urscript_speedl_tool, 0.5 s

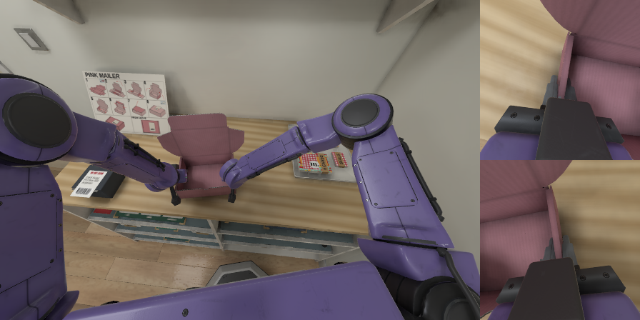R -27 600 390, -5 84 54, 100 0 10, 13. L -252 600 378, -5 84 54, 100 0 9, 13. Base. Head -8 52. Camera 1448, 0 79 61, 100 0 0

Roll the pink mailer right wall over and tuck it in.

speedl(in_tool([-0.016, 0.065, -0.015, -0.09, 0.00, 0.16]), a=5) # right
rq_move(254) # right
speedl(in_tool([0.019, 0.069, 0.007, -0.11, 0.00, 0.16]), a=5) # left
rq_move(255) # left
set_base([0.000, 0.000, 0.000])
set_head([0.00, 0.00])
